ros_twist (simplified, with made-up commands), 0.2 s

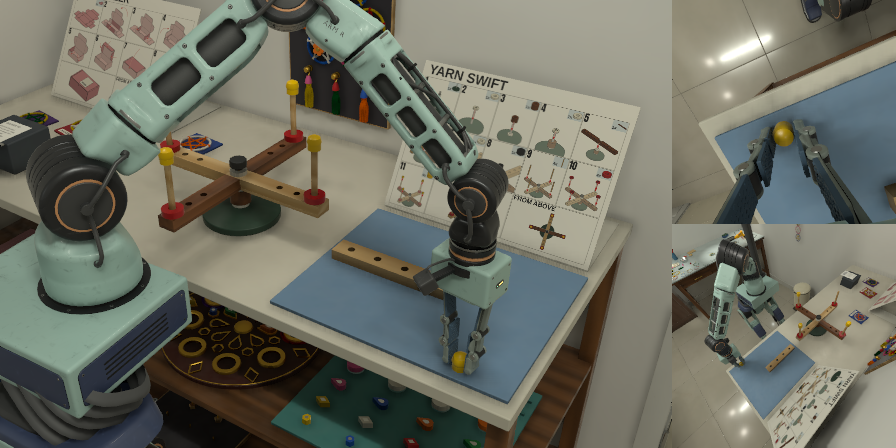R 310 -434 816, 0 -1 -100, 19 98 -1, 25. Base. Camera -554 -721 1610, 73 43 -54, 50 -86 0

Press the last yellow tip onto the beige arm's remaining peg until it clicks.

twist: {linear: {x: 0.000, y: 0.000, z: 0.000}, angular: {x: 0.00, y: 0.00, z: 0.00}}
gripper: {position: 0.015}
cmd_vel: {linear: {x: 0.000, y: 0.000}, angular: {z: 0.00}}
